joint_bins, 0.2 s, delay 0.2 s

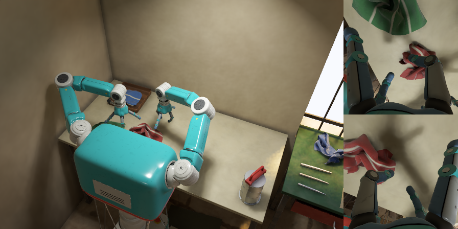R joints 114 21 -95 77 -65 76 -10, 463 26 134, 0 -1 -100, -14 -99 1, 40, tips 0 -27 123, 97 0 108, 0 26 123, -94 0 110. L joints 91 73 -71 135 -76 86 114, 330 226 150, -1 0 -100, 84 55 -1, 46, tips 0 29 123, 93 0 111, 0 -30 123, -96 0 108. Torso joints 334. Base. Camera -684 -557 1460, 64 30 -71, 43 -90 0

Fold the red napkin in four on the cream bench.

124 116 130 115 124 128 103 81 128 128 128 128 128 128 128 128 128 128 128 128 126 133 127 132 127 126 138 92 128 128 128 128 128 128 128 128 128 128 128 128 128 128 128 128
